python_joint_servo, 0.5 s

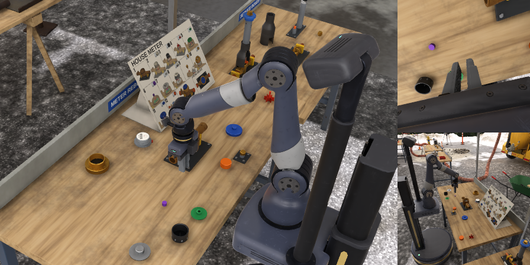R joints -12 20 104 1 59 13, 396 77 123, -7 -1 -100, -2 -100 1, 13. Torso joints 506. Base. Camera -198 1167 1314, 34 -68 -64, -87 -49 6
arm.servo_j([-0.218, 0.357, 1.819, 0.010, 1.031, 0.229])
arm.gripper.move(0.013)
torso.move(0.506)
base.move(0.000, 0.000, 0.000)

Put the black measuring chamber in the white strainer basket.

arm.servo_j([-0.568, 0.370, 1.885, 0.032, 0.911, 0.548])
